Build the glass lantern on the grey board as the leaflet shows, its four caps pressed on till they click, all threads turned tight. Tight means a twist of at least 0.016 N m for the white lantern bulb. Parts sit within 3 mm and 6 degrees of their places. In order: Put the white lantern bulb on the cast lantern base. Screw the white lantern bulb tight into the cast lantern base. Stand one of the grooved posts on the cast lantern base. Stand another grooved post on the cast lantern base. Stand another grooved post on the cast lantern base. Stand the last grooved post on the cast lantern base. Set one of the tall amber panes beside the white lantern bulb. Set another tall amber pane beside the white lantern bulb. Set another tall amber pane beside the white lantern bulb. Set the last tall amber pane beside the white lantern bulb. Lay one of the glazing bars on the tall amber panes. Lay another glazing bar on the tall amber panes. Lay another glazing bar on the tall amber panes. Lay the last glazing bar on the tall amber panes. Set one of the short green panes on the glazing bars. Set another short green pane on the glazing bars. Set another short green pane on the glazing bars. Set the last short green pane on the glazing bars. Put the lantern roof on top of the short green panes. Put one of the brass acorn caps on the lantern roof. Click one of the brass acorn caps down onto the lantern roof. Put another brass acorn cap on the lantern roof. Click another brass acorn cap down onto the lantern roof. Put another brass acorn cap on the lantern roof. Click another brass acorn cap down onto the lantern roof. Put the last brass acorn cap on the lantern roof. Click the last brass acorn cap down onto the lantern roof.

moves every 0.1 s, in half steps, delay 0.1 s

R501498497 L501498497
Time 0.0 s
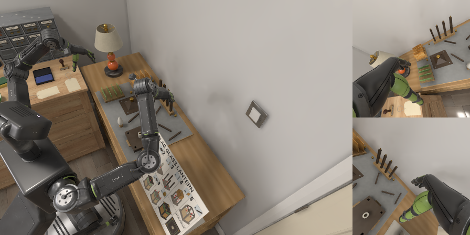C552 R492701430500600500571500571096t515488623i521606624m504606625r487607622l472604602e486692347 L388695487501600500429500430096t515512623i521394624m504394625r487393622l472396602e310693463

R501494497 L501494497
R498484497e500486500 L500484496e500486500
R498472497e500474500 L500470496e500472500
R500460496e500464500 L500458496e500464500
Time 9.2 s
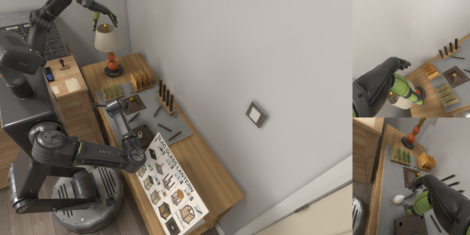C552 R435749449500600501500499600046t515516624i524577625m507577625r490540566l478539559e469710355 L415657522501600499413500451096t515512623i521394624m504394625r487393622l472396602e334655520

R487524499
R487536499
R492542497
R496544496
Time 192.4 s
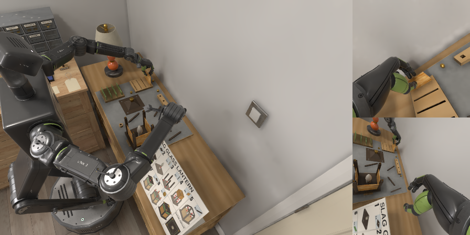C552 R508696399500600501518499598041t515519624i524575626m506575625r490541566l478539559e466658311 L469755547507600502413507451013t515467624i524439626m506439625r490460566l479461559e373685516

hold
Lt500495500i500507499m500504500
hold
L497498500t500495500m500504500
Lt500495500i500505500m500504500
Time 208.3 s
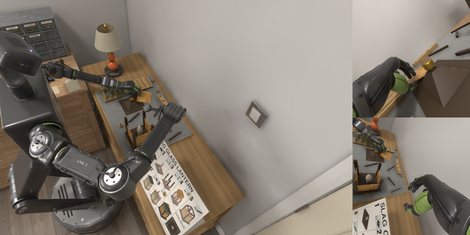C552 R508696399500600501518499598041t515519624i524575626m506575625r490541566l478539559e467658311 L452772511561580501421561498014t515468624i524439625m506439625r490460566l478461559e333723505

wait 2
Li497508497m499508496
hold
Li498508497m499507496
Li499507497m499507496
Li499507497m500507496
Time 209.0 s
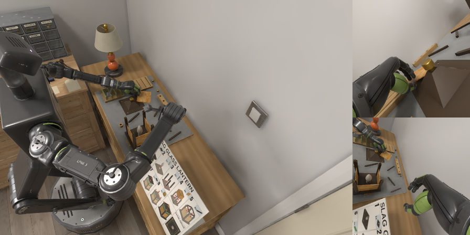C552 R508696399500600501518499598041t515519624i524575626m506575625r490541566l478539559e467658311 L452772511561580501421561498007t515468624i521446623m505446622r490460566l478461559e333723505

Li499507496m500507495
Li499507496m500507495
Li500506496m500506495
Li500505497m501506495
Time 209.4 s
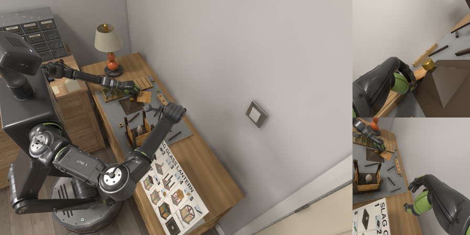C552 R508696399500600501518499598041t515519624i524575626m506575625r490541566l478539559e467658311 L452772511561580501421561498000t515468624i520455618m504455616r490460566l478461559e333723505

Li500503497m501504496
Li500503497m500503496
hold
Li499503497m500501497
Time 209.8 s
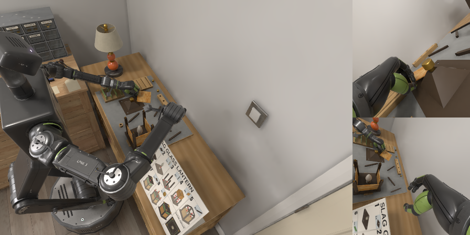C552 R508696399500600501518499598041t515519624i524575626m506575625r490541566l478539559e467658311 L452772511561580501421561498000t515469624i520459615m505460611r490460566l478461559e333723505

L501498499m500501497
L504498499
L508498500i499502497m500501497
L508496500m500501498
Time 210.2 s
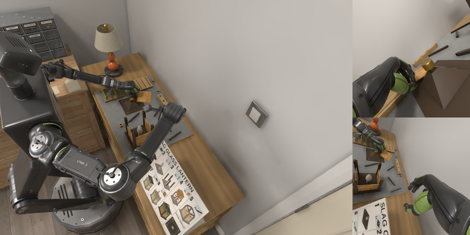C552 R508696399500600501518499598041t515519624i524575626m506575625r490541566l478539559e467658311 L453772511561580501421561498000t514469624i520460613m505462607r490460566l478461559e334723506

L508496500i499502497
L510498499i499503497
L510498499i499503497
L508498500i499503497
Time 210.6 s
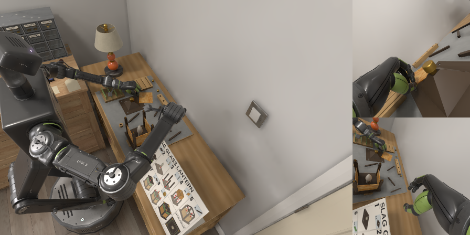C552 R508696399500600501518499598041t515519624i524575626m506575625r490541566l478539559e467658311 L455772511561579501421561498000t514469624i520461612m505462605r490460566l478461559e336723506

L510498501i499503497
L510498501i499503497
L508500500
L507500499
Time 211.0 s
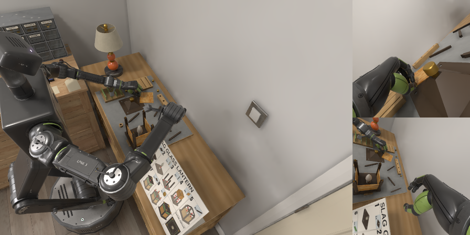C552 R508696399500600501518499598041t515519624i524575626m506575625r490541566l478539559e467658311 L458772512561580501421561498000t514470624i520462610m505462605r490460566l478461559e339723506

L507500499
L507500499
L508500500
L508498500
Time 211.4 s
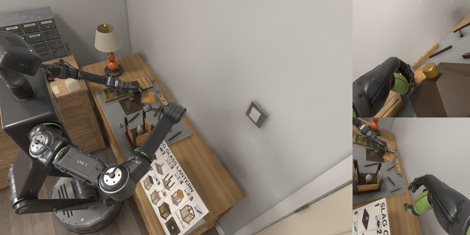C552 R508696399500600501518499598041t515519624i524575626m506575625r490541566l478539559e467658311 L460772511561580501421561498000t514470624i520462610m505462605r490460566l478461559e341723506

L510498499
L510498499
hold
L500498500
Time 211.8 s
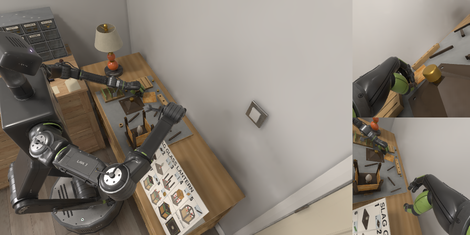C552 R508696399500600501518499598041t515519624i524575626m506575625r490541566l478539559e467658311 L462772511561580501420561498000t514470624i520462610m505462605r490460566l478461559e343723506

hold
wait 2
L501496499
L504496501
L504498501t501498500
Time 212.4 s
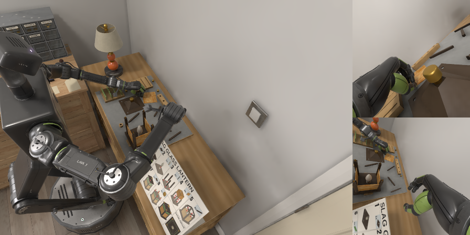C552 R508696399500600501518499598041t515519624i524575626m506575625r490541566l478539559e467658311 L463772512561580501420561498000t514470624i519462610m505462605r490460566l478461559e344723506

L506498500
L506500500
L496500499
hold
